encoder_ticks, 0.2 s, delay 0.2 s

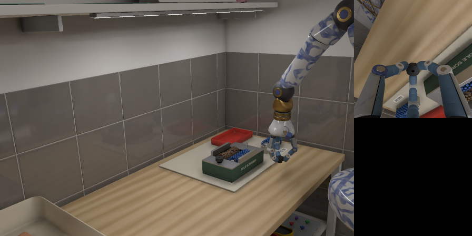R joints 12 28 5 119 -4 33 -18, 457 -52 66, 1 0 -100, 97 24 1, 23, tips 0 -20 145, 17 9 145, -17 10 145. Torso joints 525. Base. Camera -128 1042 586, 69 -67 -28, -71 -70 -4
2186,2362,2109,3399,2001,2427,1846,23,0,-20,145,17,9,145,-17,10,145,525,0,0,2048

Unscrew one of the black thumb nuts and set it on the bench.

2153,2430,2069,3401,2024,2358,1963,9,0,-11,142,4,3,139,-4,2,138,525,0,0,2048
